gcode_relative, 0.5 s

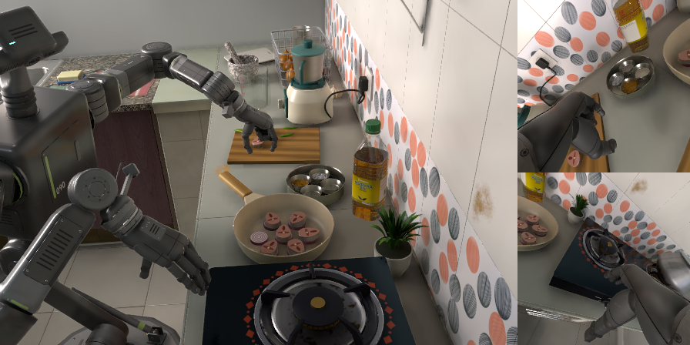R 434 -244 985, 0 0 -100, 100 0 0, 96, tips 15 -12 123, 21 106 124, 4 106 125, -13 107 122, -28 104 102. L 463 380 892, 0 0 -100, -96 -29 0, 32, tips 15 -14 124, 15 -79 125, 7 -44 74, -10 -40 66, -21 -39 59. Base. Camera 763 -859 1631, -21 81 -54, 98 20 -7

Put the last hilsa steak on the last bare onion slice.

T1 G91 G1 X-0.7 Y0.4 Z0.4
T2 G91 G1 X-35.0 Y112.7 Z-4.1 A0.1 B0.0 C-13.4 S32.4
